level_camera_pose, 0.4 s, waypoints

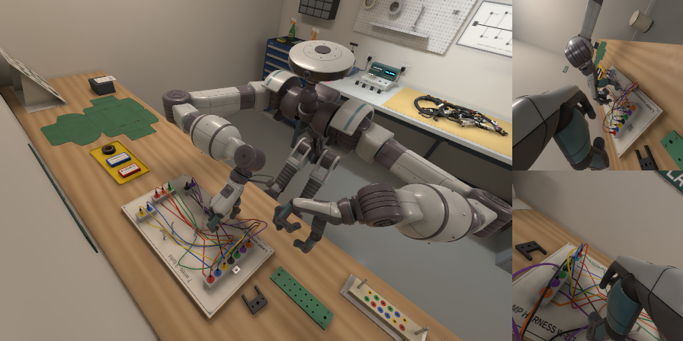R -37 692 475, -3 100 -2, -68 -4 -73, 35, tips 23 20 140, 23 96 142, 9 54 93. L 144 551 343, -48 79 -37, 72 12 -68, 26, tips 24 -26 134, 24 -91 136, 8 -54 93. Base. Camera 777, 7 67 74, 99 -11 0
R491673369497600498432496427035t500500500i500500500m500500500 L536638336452579463572512432026t500500500i500500500m500500500 B500500500

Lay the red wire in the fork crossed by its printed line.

R488654374497600498432496427035m499500500 L538638339452579463572512432037t497508508i497493508m501500500
